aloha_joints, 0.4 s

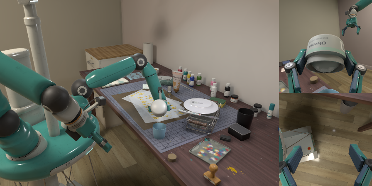R joints -11 14 110 12 48 -75, 452 -75 992, 11 50 -86, 98 -21 0, 95. L joints 49 49 98 69 107 15, 452 323 940, 39 -84 37, -88 -46 -13, 74. Torso joints 478. Camera 910 -496 1443, -52 75 -41, 82 57 -1
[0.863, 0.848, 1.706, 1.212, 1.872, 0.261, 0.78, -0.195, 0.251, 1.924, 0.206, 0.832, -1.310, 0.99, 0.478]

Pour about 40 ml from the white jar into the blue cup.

[0.866, 0.839, 1.736, 1.272, 1.846, 0.434, 0.67, -0.195, 0.251, 1.924, 0.206, 0.831, -1.310, 0.99, 0.478]
